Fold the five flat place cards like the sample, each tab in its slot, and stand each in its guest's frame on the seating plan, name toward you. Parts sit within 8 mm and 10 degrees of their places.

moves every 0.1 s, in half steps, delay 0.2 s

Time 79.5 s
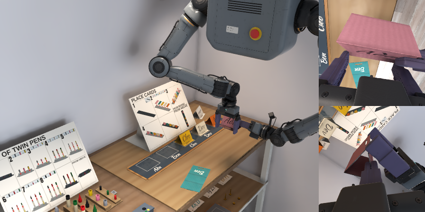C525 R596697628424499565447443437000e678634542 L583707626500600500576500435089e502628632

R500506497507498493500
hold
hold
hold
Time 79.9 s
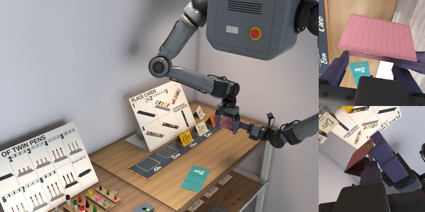C525 R595698628424499565442454432000e678634543 L583707626500600500576500435089e502628632

R500500500500500500500
hold
hold
hold
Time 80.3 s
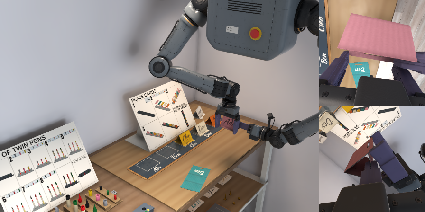C525 R595698628424499565442455432000e678634543 L583707626500600500576500435089e502628633

hold
R500500500500500500500
hold
hold
hold
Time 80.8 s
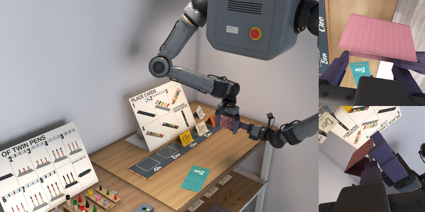C525 R595698628425499566442454432000e678634543 L583707626500600500576500435089e502628633

R500500500500500500510
R500500500500500500507
R501500499
R509502492
R519504485500498497500
R528504477
R533500476497500500511 L500500497
